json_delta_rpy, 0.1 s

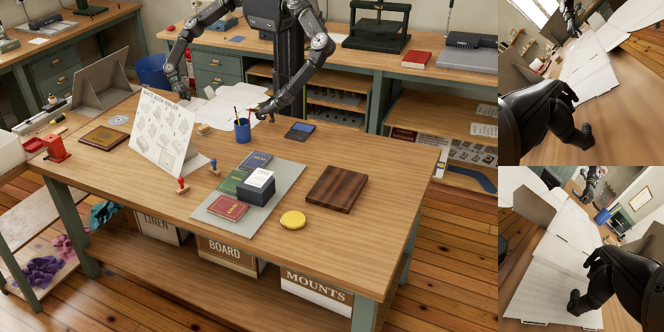R 529 -238 20, 2 14 -99, 15 98 14, 29, tips 13 11 90, 13 68 91, 5 37 63, -8 34 56, -18 33 50. L 448 280 18, 6 -13 -99, -43 89 -14, 28, tips 13 -11 90, 13 -67 91, 5 -37 63, -8 -33 56, -18 -33 50. Base. Camera 1901 1613 1155, -57 -58 -58, -67 74 -7

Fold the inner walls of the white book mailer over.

{"right": {"position": {"x": -0.5, "y": -1.2, "z": -0.8}, "rotation": {"roll": -0.2, "pitch": 0.0, "yaw": 0.0}}, "left": {"position": {"x": 0.0, "y": -1.5, "z": 0.4}}, "base": {"forward": 1.7, "left": -14.9, "turn_left": 0.3}}
